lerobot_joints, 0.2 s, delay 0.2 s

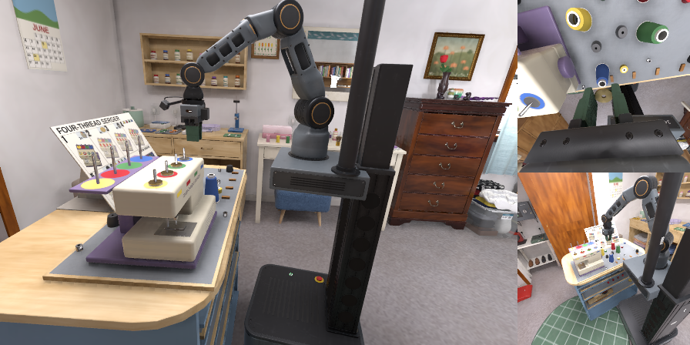R joints -30 20 107 0 52 20, 435 211 238, 0 0 -100, 17 -99 0, 26. Torso joints 579. Base. Camera 71 963 406, 18 -93 -33, -98 -20 5
{"j1.pos": -29.5, "j2.pos": 20.4, "j3.pos": 107.5, "j4.pos": -0.3, "j5.pos": 52.3, "j6.pos": 19.9, "grip.pos": 28, "t1.pos": 578.6, "forward.pos": 0.0, "left.pos": 0.0, "turn_left.pos": 0.0}

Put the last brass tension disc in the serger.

{"j1.pos": -40.7, "j2.pos": 23.2, "j3.pos": 96.9, "j4.pos": 0.1, "j5.pos": 60.0, "j6.pos": 30.9, "grip.pos": 16, "t1.pos": 578.6, "forward.pos": 0.0, "left.pos": 0.2, "turn_left.pos": 0.0}
